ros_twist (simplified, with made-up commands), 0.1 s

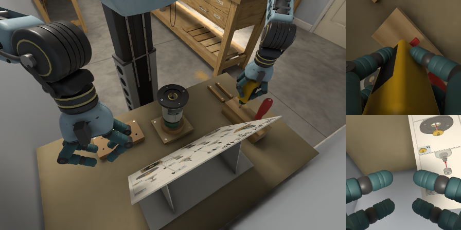R 433 -412 1095, 27 -13 -95, 44 90 0, 18, tips 19 -17 109, 19 17 109, -19 17 109, -19 -18 109. L 487 115 981, 0 0 -100, 83 56 0, 15, tips 20 14 129, 19 -17 130, -19 -19 130, -19 17 130. Base. Camera 631 -408 1442, -43 42 -80, 67 74 2

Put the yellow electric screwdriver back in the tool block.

right_twist: {linear: {x: 0.000, y: 0.000, z: 0.000}, angular: {x: 0.00, y: 0.00, z: 0.00}}
right_gripper: {position: 0.018}
right_thumb: {thumb_x: 0.000, thumb_y: 0.000, thumb_z: 0.000}
right_index: {index_x: 0.000, index_y: 0.000, index_z: 0.000}
right_middle: {middle_x: 0.000, middle_y: 0.000, middle_z: 0.000}
right_ring: {ring_x: 0.000, ring_y: 0.000, ring_z: 0.000}
left_twist: {linear: {x: -0.001, y: 0.002, z: -0.012}, angular: {x: 0.00, y: 0.00, z: 0.00}}
left_gripper: {position: 0.001}
left_thumb: {thumb_x: 0.000, thumb_y: 0.000, thumb_z: 0.000}
left_index: {index_x: 0.000, index_y: 0.000, index_z: 0.000}
left_middle: {middle_x: 0.000, middle_y: 0.000, middle_z: 0.000}
left_ring: {ring_x: 0.000, ring_y: 0.000, ring_z: 0.000}
cmd_vel: {linear: {x: 0.000, y: 0.000}, angular: {z: 0.00}}
